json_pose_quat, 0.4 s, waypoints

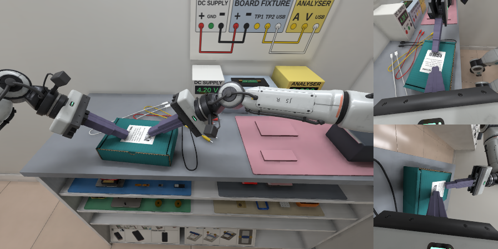R 537 73 921, 15 82 -55, 10 54 84, 0. L 530 164 923, 12 -70 -70, -99 -16 0, 0. Base. Camera 153 -5 1281, 75 -5 -66, -7 -100 0
{"right": {"position": [0.537, 0.073, 0.921], "rotation": [0.042, 0.081, 0.876, 0.474], "gripper": 0.000}, "left": {"position": [0.530, 0.164, 0.923], "rotation": [0.249, 0.703, -0.598, 0.295], "gripper": 0.000}, "base": [0.000, 0.000, 0.000]}

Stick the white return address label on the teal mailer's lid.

{"right": {"position": [0.537, 0.070, 0.923], "rotation": [0.039, 0.083, 0.879, 0.468]}, "left": {"position": [0.530, 0.165, 0.923], "rotation": [0.247, 0.705, -0.598, 0.290]}}
